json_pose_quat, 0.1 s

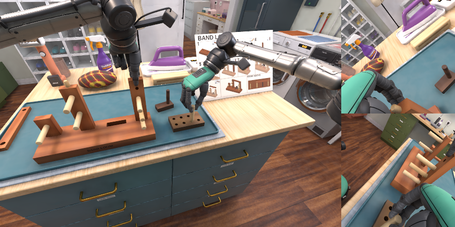R 556 -116 93, -9 2 -100, -26 96 4, 4, tips 16 37 124, 25 57 126, 5 53 124, -10 40 61, -21 40 55. L 570 72 199, 0 -1 -100, -98 -20 0, 13, tips 14 -31 124, 22 -59 125, 6 -59 125, -10 -43 56, -22 -42 51. Base. Head -4 33. Camera 144 -6 416, 76 -6 -65, -7 -100 1
{"right": {"position": [0.556, -0.116, 0.093], "rotation": [0.045, 0.132, -0.990, -0.015], "gripper": 0.004, "thumb": [0.016, 0.037, 0.124], "index": [0.025, 0.057, 0.126], "middle": [0.005, 0.053, 0.124], "ring": [-0.010, 0.040, 0.061], "little": [-0.021, 0.040, 0.055]}, "left": {"position": [0.570, 0.072, 0.199], "rotation": [0.003, 0.775, -0.632, 0.002], "gripper": 0.013, "thumb": [0.014, -0.031, 0.124], "index": [0.022, -0.059, 0.125], "middle": [0.006, -0.059, 0.125], "ring": [-0.010, -0.043, 0.056], "little": [-0.022, -0.042, 0.051]}, "base": [0.000, 0.000, 0.000], "head": [-0.067, 0.577]}

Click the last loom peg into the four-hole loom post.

{"right": {"position": [0.551, -0.109, 0.107], "rotation": [0.014, 0.137, -0.990, -0.017], "gripper": 0.000, "thumb": [0.018, 0.057, 0.116], "index": [0.021, 0.043, 0.120], "middle": [0.005, 0.045, 0.120], "ring": [-0.010, 0.040, 0.058], "little": [-0.021, 0.040, 0.053]}, "left": {"rotation": [0.003, 0.774, -0.633, 0.002], "gripper": 0.000, "thumb": [0.021, -0.072, 0.104], "index": [0.019, -0.034, 0.112], "middle": [0.005, -0.039, 0.114], "ring": [-0.011, -0.043, 0.055], "little": [-0.021, -0.041, 0.052]}}
